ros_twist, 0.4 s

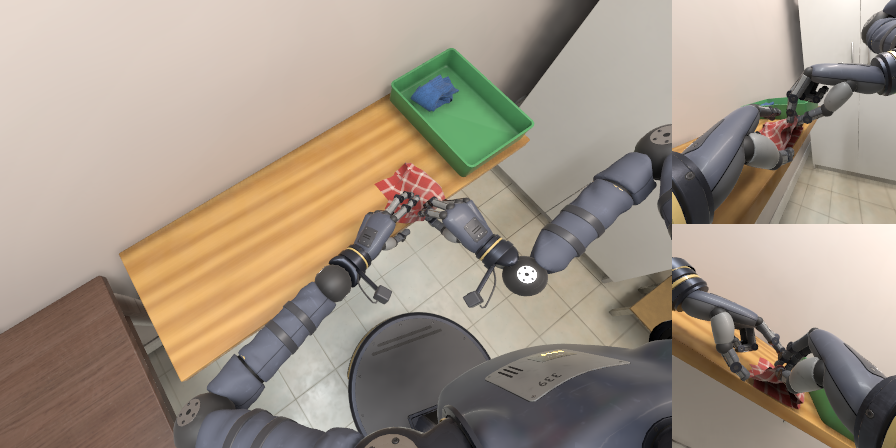R 425 -30 63, 63 26 -73, 68 28 68, 0, tips 15 43 123, 22 54 125, 4 52 124, -10 43 56, -22 42 51. L 421 12 30, 7 -76 -64, -70 42 -58, 67, tips 15 -37 124, 23 -117 119, 4 -120 123, -10 -40 66, -21 -39 59. Base. Camera 228 238 751, 33 -10 -94, -32 -95 -1

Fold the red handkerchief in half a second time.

right_twist: {linear: {x: 0.000, y: 0.000, z: 0.000}, angular: {x: 0.00, y: 0.00, z: 0.00}}
right_gripper: {position: 0.000}
right_thumb: {thumb_x: 0.000, thumb_y: 0.000, thumb_z: 0.000}
right_index: {index_x: 0.000, index_y: 0.000, index_z: 0.000}
right_middle: {middle_x: 0.000, middle_y: 0.000, middle_z: 0.000}
right_ring: {ring_x: 0.000, ring_y: 0.000, ring_z: 0.000}
right_little: {little_x: 0.000, little_y: 0.000, little_z: 0.000}
left_twist: {linear: {x: 0.013, y: -0.046, z: -0.006}, angular: {x: 0.00, y: 0.00, z: 0.00}}
left_gripper: {position: 0.067}
left_thumb: {thumb_x: 0.000, thumb_y: 0.000, thumb_z: 0.000}
left_index: {index_x: 0.000, index_y: 0.000, index_z: 0.000}
left_middle: {middle_x: 0.000, middle_y: 0.000, middle_z: 0.000}
left_ring: {ring_x: 0.000, ring_y: 0.000, ring_z: 0.000}
left_little: {little_x: 0.000, little_y: 0.000, little_z: 0.000}
cmd_vel: {linear: {x: 0.000, y: 0.000}, angular: {z: 0.000}}
